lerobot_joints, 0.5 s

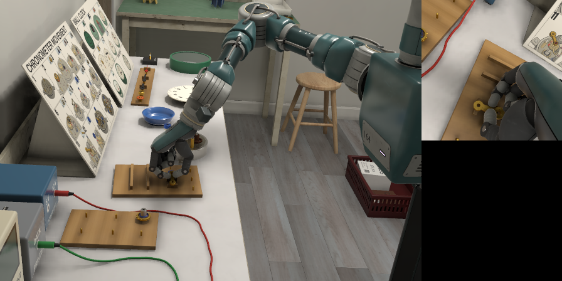R joints 102 54 -115 120 59 -60 86, 507 -129 23, -12 16 -98, 99 -10 -14, 0, tips 18 35 107, 19 54 108, 6 44 65, -10 42 58, -22 41 52. Torso joints 643. Camera 600 920 623, -15 -89 -43, -99 13 8
{"j1.pos": 102.0, "j2.pos": 53.7, "j3.pos": -115.0, "j4.pos": 119.6, "j5.pos": 59.1, "j6.pos": -59.5, "j7.pos": 86.0, "grip.pos": 0, "thumb_x.pos": 17.8, "thumb_y.pos": 35.3, "thumb_z.pos": 106.7, "index_x.pos": 19.5, "index_y.pos": 53.7, "index_z.pos": 108.2, "middle_x.pos": 6.5, "middle_y.pos": 44.4, "middle_z.pos": 64.5, "ring_x.pos": -10.2, "ring_y.pos": 42.2, "ring_z.pos": 57.6, "little_x.pos": -21.6, "little_y.pos": 41.0, "little_z.pos": 52.4, "t1.pos": 642.6}

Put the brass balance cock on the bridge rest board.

{"j1.pos": 100.8, "j2.pos": 54.0, "j3.pos": -114.7, "j4.pos": 118.4, "j5.pos": 60.4, "j6.pos": -58.4, "j7.pos": 86.7, "grip.pos": 0, "thumb_x.pos": 17.8, "thumb_y.pos": 37.2, "thumb_z.pos": 105.8, "index_x.pos": 19.5, "index_y.pos": 51.6, "index_z.pos": 106.5, "middle_x.pos": 6.5, "middle_y.pos": 44.5, "middle_z.pos": 64.6, "ring_x.pos": -10.3, "ring_y.pos": 42.4, "ring_z.pos": 57.5, "little_x.pos": -21.3, "little_y.pos": 41.0, "little_z.pos": 52.3, "t1.pos": 642.6}
